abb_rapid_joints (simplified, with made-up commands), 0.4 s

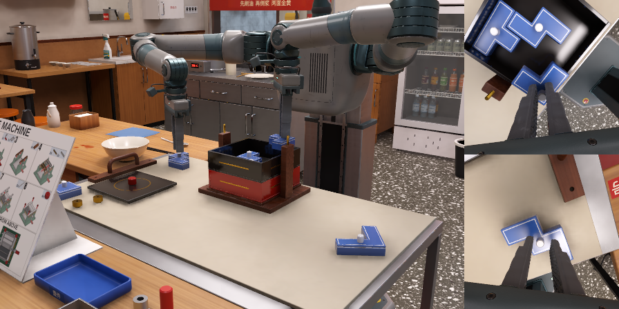R joints 91 67 -101 137 -97 83 -79, 415 -317 67, 0 0 -100, -50 -86 0, 27. L joints 107 32 -97 134 -78 81 55, 412 101 181, 0 0 -100, -71 -70 0, 13. Torso joints 680. Base. Camera 1533 828 517, -74 -61 -29, -63 78 -1
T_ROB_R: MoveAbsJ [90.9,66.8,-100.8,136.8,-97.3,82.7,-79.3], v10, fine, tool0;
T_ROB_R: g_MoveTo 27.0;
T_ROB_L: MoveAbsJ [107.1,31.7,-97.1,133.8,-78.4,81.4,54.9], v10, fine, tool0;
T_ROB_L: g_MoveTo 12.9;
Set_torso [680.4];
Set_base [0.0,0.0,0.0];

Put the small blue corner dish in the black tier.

T_ROB_R: MoveAbsJ [90.9,66.3,-100.7,136.8,-97.2,82.8,-78.9], v10, fine, tool0;
T_ROB_L: MoveAbsJ [107.1,32.1,-97.0,134.0,-78.4,81.5,54.7], v10, fine, tool0;
T_ROB_L: g_MoveTo 0.0;
